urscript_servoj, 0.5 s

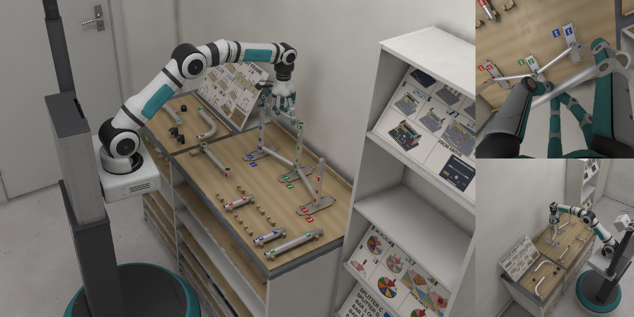R joints -6 45 61 0 75 -15, 734 71 281, -1 0 -100, 94 35 -1, 12, tips 0 -16 146, 89 -29 145, 6 11 145, -7 11 145, -89 -29 145. Torso joints 675. Base. Camera -228 -1590 1488, 34 72 -60, 91 -42 1
servoj([-0.1022, 0.7833, 1.0586, 0.0056, 1.3041, -0.2584])
rq_move(236)
set_thumb([0.000, -0.016, 0.146])
set_index([0.089, -0.029, 0.145])
set_middle([0.006, 0.011, 0.145])
set_ring([-0.007, 0.011, 0.145])
set_little([-0.089, -0.029, 0.145])
set_torso([0.675])
set_base([0.000, 0.000, 0.0000])

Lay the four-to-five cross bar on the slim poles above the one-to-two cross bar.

servoj([-0.1054, 0.7971, 1.0603, 0.0041, 1.2904, -0.2689])
rq_move(235)
set_thumb([0.000, 0.014, 0.122])
set_middle([-0.002, -0.016, 0.125])
set_ring([-0.001, -0.012, 0.129])
set_base([0.000, 0.000, 0.0001])
